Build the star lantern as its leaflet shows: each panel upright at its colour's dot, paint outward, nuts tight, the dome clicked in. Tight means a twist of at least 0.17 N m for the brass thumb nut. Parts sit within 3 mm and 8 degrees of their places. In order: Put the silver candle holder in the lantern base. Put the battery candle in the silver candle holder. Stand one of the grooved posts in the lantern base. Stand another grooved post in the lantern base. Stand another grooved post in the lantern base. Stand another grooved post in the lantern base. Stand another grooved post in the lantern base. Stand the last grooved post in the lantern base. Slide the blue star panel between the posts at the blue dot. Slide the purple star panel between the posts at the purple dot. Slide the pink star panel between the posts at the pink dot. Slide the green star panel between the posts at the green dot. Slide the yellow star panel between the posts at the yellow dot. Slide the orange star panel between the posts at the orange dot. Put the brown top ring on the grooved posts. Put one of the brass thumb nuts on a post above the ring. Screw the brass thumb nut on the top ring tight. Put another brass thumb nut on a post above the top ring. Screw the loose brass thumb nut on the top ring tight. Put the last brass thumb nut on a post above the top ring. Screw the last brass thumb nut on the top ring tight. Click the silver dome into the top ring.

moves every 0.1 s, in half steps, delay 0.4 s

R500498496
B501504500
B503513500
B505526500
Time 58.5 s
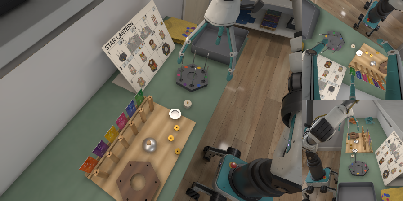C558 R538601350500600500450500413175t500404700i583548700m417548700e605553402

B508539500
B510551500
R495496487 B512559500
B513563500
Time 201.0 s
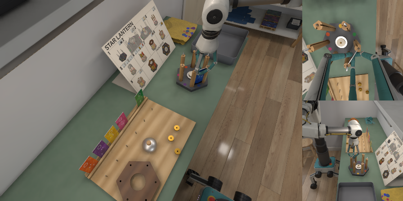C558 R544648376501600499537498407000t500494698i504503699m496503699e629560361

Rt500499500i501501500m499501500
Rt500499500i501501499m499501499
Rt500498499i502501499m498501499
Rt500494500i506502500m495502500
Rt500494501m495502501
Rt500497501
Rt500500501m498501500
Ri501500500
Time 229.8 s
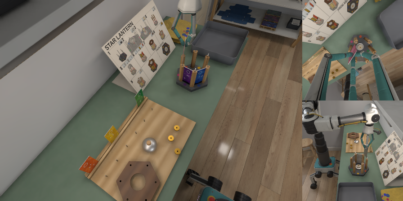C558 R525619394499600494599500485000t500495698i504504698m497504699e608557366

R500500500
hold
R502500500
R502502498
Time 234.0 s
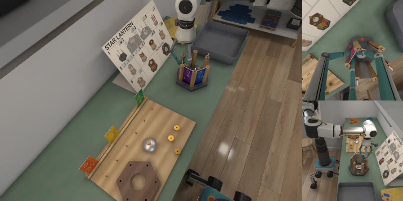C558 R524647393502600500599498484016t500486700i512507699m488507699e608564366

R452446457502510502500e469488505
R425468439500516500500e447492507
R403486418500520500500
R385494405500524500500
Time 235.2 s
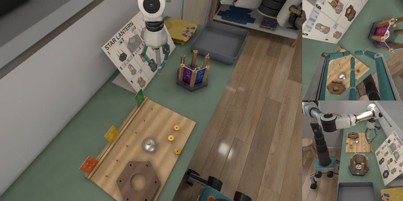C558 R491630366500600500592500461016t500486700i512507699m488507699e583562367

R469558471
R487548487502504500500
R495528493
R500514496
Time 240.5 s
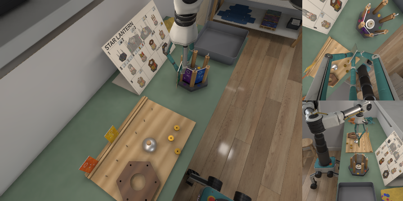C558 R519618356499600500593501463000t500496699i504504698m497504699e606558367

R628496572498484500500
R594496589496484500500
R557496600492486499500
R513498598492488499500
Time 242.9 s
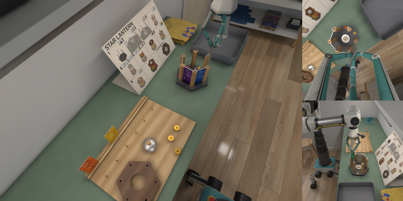C558 R553619389499600495598500483000t500496699i505504698m497504699e636555358

R500498502
hold
R500500500
R500502498
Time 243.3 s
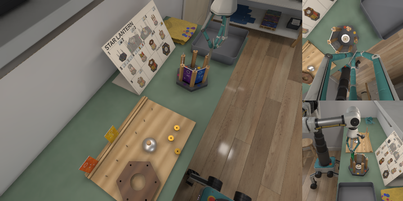C558 R553620388499600495598500482000t500496699i505504698m497504699e636555358

R500504496
hold
hold
hold
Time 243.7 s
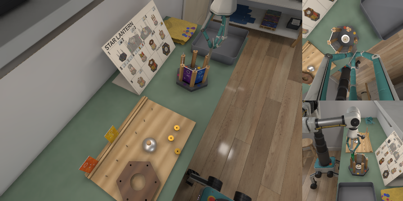C558 R553620389499600495598500482000t500496699i505504698m497504699e636555358

R501508494502500500500
R501520492504500500500
R501540488506500499500
R501556488508500499500
R501578490
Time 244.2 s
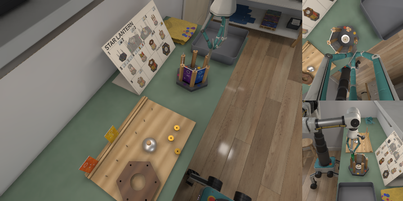C558 R553621389499600495598500482000t500496699i505504698m497504699e636555358

R501594494
R500596496
R500586498
R500564498
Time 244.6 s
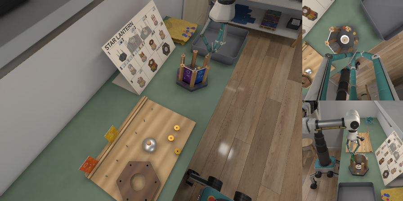C558 R553626388500600498598500482000t500496699i505504698m497504699e637556357

R502542496
R500520496
hold
R500500496
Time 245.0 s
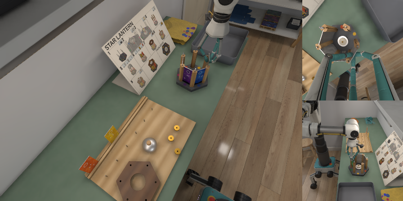C558 R553642388500600499598500482000t500496699i505504698m497504699e636557358

hold
hold
Rt500521491i477485488m523484487
Rt500507498i492495497m508495497
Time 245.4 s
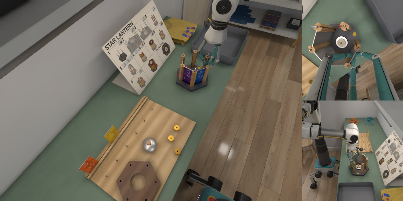C558 R553648388500600499598500482000t500496699i505504698m497504699e636557358

Rt500499500i501500500m499500500
R500498498t500499500i501500500m499500500
Rt500499500i501500500m499500500
Rt500499499i501501499m498501499
Rt500495500i505502500m494503500
Rt500493500m492502500
Rm494501500
Ri502500501m498499500
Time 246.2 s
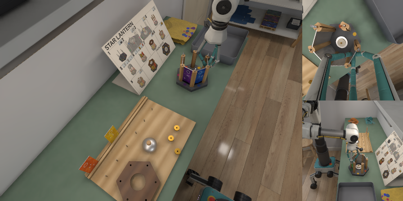C558 R553648388500600499598500482003t500493699i507506699m495506700e636557358

hold
hold
R500494496
R500484496
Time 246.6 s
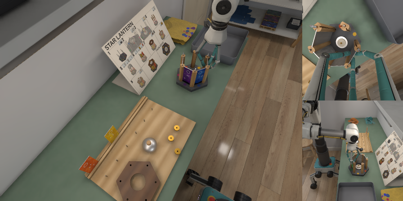C558 R553648388500600499598500482015t500486699i511508699m488508699e636557358

R500468496
R500440498
R498416496502500500500
R489410489
R474420477502502498500
R448448457500506498500
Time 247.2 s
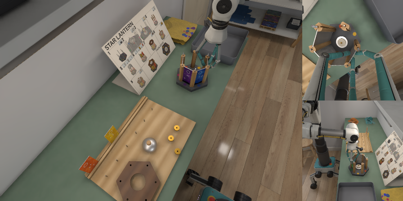C558 R553646388500600499598500482016t500485699i512507700m488508699e636557358

R420470438500508498500
R397488420500510500500
R380494408500510500500
R373496401500512500500
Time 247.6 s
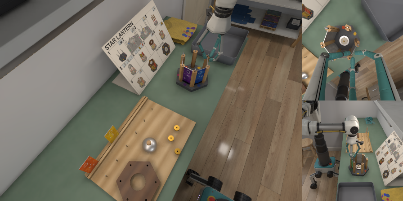C558 R552633387499600500598501481016t500485699i512507700m488507699e636556357

R369496399500512500500e381526531
R369498397500514500500e371520526
R369498397500514500500e366518519
R369496397500512500500e360520511
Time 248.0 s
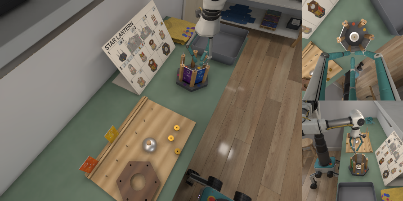C558 R537630376500600500597500477016t500485699i512507700m488507699e625559362

R369496399500512500500
R369496399500512500500
R369498399500514502500
R369498397500512502500
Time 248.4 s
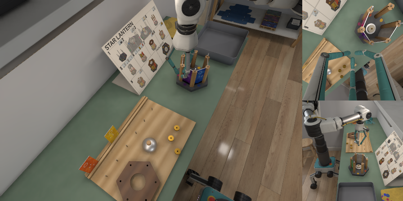C558 R516630360500600500595500469016t500485699i512507700m488507699e604563367

R369498397502512502500
R369498397502512500500
R369496397502512500500
R369496397500512502500
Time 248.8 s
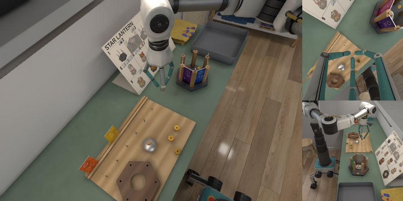C558 R494630343501600500593499463016t500485699i512507700m488507699e579566366

R371498399500512502500
R379504404500512502500
R388512413502512502500
R412534431502510502500
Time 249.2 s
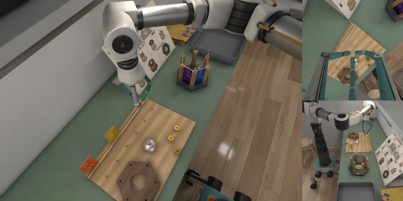C558 R473630327501600500590499456016t500485699i512507700m488507699e554568358

R438552450
R467558471
R485548485
R495530493
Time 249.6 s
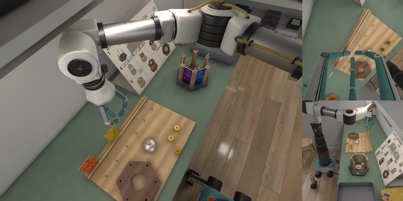C558 R452631311501600500587499450016t500485699i512507700m488507699e533568346

R500514496
hold
hold
hold
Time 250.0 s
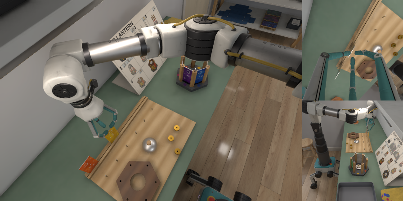C558 R444639305501600500585500448016t500485699i512507700m488507699e526572339

hold
hold
R500506498
R498516498
R498534498
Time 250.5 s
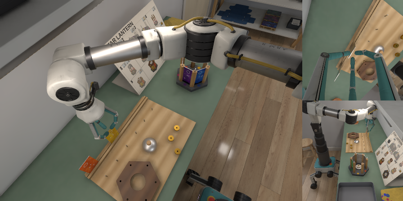C558 R444641305500600500585500448016t500485699i512507700m488507699e527573339

R498546498
R500546498
R500536498
R500518498
hold
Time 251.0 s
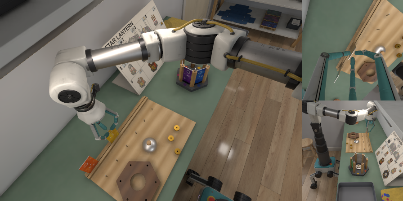C558 R444645305500600500585500448016t500485699i512507700m488507699e527574338

hold
R502500498
hold
hold
